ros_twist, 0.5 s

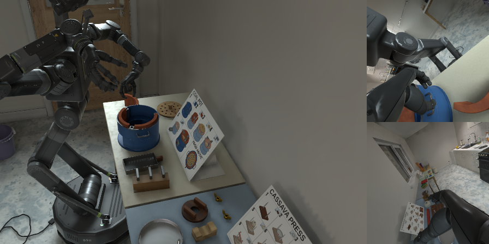R 298 -446 677, 89 -9 -46, -11 -99 -2, 96, tips 15 -12 123, 21 106 124, 4 106 125, -13 107 122, -28 104 102. L 223 218 166, 15 -34 -93, 88 47 -3, 35, tips 14 -22 124, 24 -72 125, 7 -72 125, -10 -40 66, -21 -39 59. Base. Camera 466 -1378 1194, 4 80 -60, 100 -1 5

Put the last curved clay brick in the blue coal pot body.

right_twist: {linear: {x: 0.000, y: 0.001, z: 0.000}, angular: {x: 0.00, y: 0.00, z: 0.00}}
right_gripper: {position: 0.096}
right_thumb: {thumb_x: 0.000, thumb_y: 0.000, thumb_z: 0.000}
right_index: {index_x: 0.000, index_y: 0.000, index_z: 0.000}
right_middle: {middle_x: 0.000, middle_y: 0.000, middle_z: 0.000}
right_ring: {ring_x: 0.000, ring_y: 0.000, ring_z: 0.000}
right_little: {little_x: 0.000, little_y: 0.000, little_z: 0.000}
left_twist: {linear: {x: 0.025, y: 0.177, z: -0.062}, angular: {x: -0.16, y: -0.09, z: 0.19}}
left_gripper: {position: 0.035}
left_thumb: {thumb_x: 0.000, thumb_y: 0.000, thumb_z: 0.000}
left_index: {index_x: 0.000, index_y: 0.000, index_z: 0.000}
left_middle: {middle_x: 0.000, middle_y: 0.000, middle_z: 0.000}
left_ring: {ring_x: 0.000, ring_y: 0.000, ring_z: 0.000}
left_little: {little_x: 0.000, little_y: 0.000, little_z: 0.000}
cmd_vel: {linear: {x: 0.000, y: 0.000}, angular: {z: 0.000}}
